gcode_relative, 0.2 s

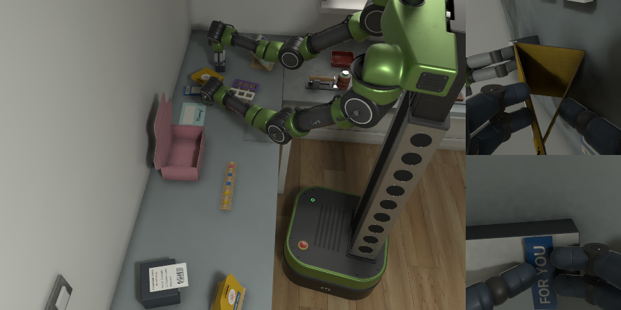R 723 -393 41, 1 -5 -100, -28 96 -5, 10, tips 0 -14 129, 12 14 130, -12 14 130. L 695 -200 64, 23 -91 -35, 22 40 -89, 20, tips 0 21 145, 12 -19 146, -12 -15 146. Base. Camera 193 1130 1300, 19 -61 -77, -96 -29 -1

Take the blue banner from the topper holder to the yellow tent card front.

T1 G91 G1 X2.5 Y1.8 Z15.2 A2.4 B-1.5 C-4.5 S0.0
T2 G91 G1 X0.0 Y0.0 Z0.0 A0.0 B0.0 C0.0 S5.6
